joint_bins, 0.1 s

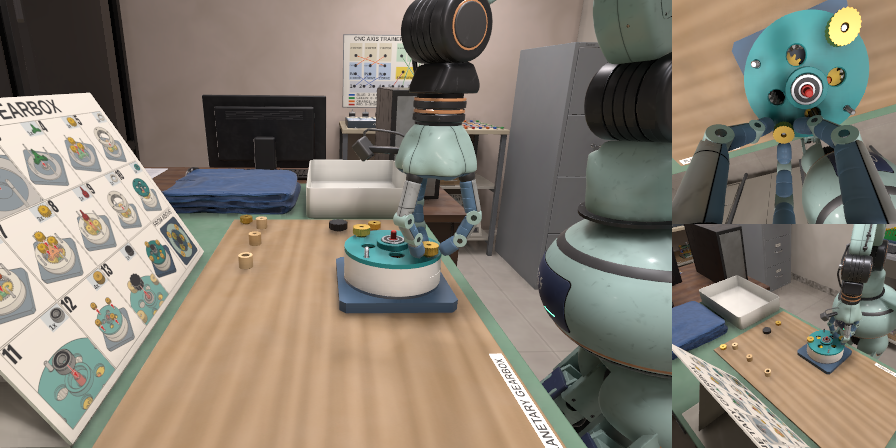R joints -33 8 133 -8 32 167, 267 186 91, 0 0 -100, -60 -80 0, 26, tips 0 -22 146, 18 11 146, -18 11 145. Torso joints 270. Base. Camera 286 726 288, 18 -93 -31, -98 -19 1

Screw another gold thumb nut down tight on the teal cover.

128 127 128 128 129 106 54 128 128 128 128 128 128 128 128 128 128 128 128 128
